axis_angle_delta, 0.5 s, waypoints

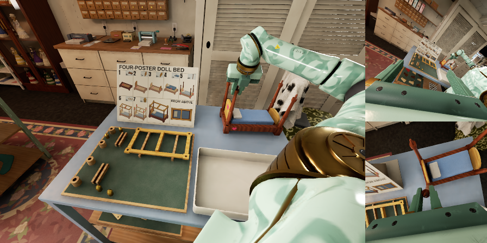R 344 -630 234, 21 -29 -93, -82 -58 -1, 17. L 353 405 368, 49 -86 -14, -78 -51 36, 110. Base. Head -48 40. Camera 131 -63 544, 51 -57 -64, -74 -67 0

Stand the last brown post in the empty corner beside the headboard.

right position: 0.0 -0.1 -1.1; rotation: -0.31 -0.91 0.26 0.1; gripper: 0.0
left position: 0.0 0.0 0.0
base: 0.0 0.0 0.0
